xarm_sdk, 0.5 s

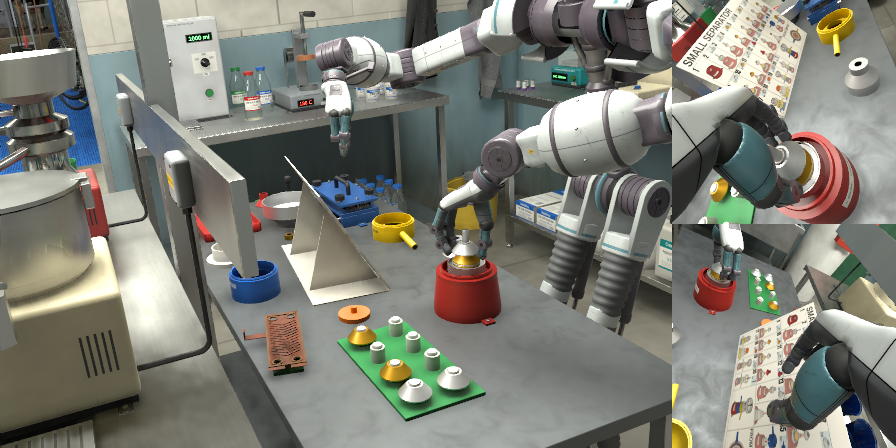R 571 -279 302, 0 0 -100, 50 86 0, 26, tips 22 26 153, 22 90 155, 9 54 92. L 505 180 147, 1 3 -100, -42 91 2, 55, tips 22 -20 154, 34 -96 155, 9 -95 155. Base. Camera 1265 1349 716, -35 -88 -34, -91 40 -9
right.set_servo_cartesian([571.1, -279.2, 301.9, -179.8, 0.2, 149.8])
right.set_gripper_position(188)
right.move_thumb(21.7, 25.5, 153.5)
right.move_index(22.2, 90.1, 154.8)
right.move_middle(8.8, 54.4, 92.4)
left.set_servo_cartesian([505.4, 180.1, 147.0, 178.8, 1.4, -155.0])
left.set_gripper_position(392)
left.move_thumb(21.9, -20.1, 153.6)
left.move_index(34.1, -95.6, 154.9)
left.move_middle(9.2, -95.2, 154.8)
base.move(0.0, 0.0, 0.0)

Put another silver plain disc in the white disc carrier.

right.set_servo_cartesian([571.1, -279.1, 301.8, -179.9, 0.2, 149.8])
right.set_gripper_position(191)
right.move_index(21.8, 90.4, 155.2)
right.move_middle(8.8, 54.4, 92.6)
left.set_servo_cartesian([505.3, 180.2, 132.4, 178.9, 1.5, -155.0])
left.set_gripper_position(284)
left.move_thumb(21.4, -23.6, 153.3)
left.move_index(33.9, -93.7, 154.8)
left.move_middle(9.2, -93.8, 154.6)
base.move(-0.1, -0.1, 0.0)
